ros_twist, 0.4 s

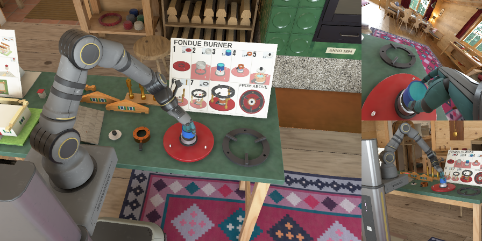R 327 -322 86, 18 -17 -97, -71 -71 0, 31, tips 12 10 104, 12 69 105, 5 38 53. Base. Camera -402 -422 936, 66 12 -74, 14 -99 -3

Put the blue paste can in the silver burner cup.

twist: {linear: {x: 0.003, y: 0.001, z: -0.023}, angular: {x: 0.00, y: 0.00, z: 0.00}}
gripper: {position: 0.016}
thumb: {thumb_x: 0.000, thumb_y: 0.000, thumb_z: 0.000}
index: {index_x: 0.000, index_y: 0.000, index_z: 0.000}
middle: {middle_x: 0.000, middle_y: 0.000, middle_z: 0.000}
cmd_vel: {linear: {x: 0.000, y: 0.000}, angular: {z: 0.000}}
